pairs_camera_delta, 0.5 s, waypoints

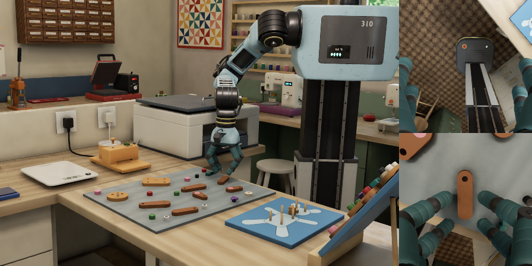R 76 110 1455, -2 98 21, -94 -9 33, 26, tips 19 -22 130, 19 21 131, -19 22 131, -19 -22 131. L 567 -191 1157, -2 98 21, -100 -3 3, 112, tips 19 66 131, 19 -66 131, -19 -66 131, -19 66 131. Base. Camera 455, 2 -98 -21

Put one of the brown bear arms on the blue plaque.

R: position x=+1 y=+4 z=+2 rotation rx=+0.1 ry=+0.0 rz=-0.1 grip=+5 thumb thumb_x=+0 thumb_y=-1 thumb_z=+1 index index_x=+0 index_y=+3 index_z=+0 middle middle_x=+0 middle_y=+2 middle_z=+1 ring ring_x=+0 ring_y=-2 ring_z=+1 | L: position x=+0 y=+0 z=+0 | base forward=+0 left=+0 turn_left=+0.0
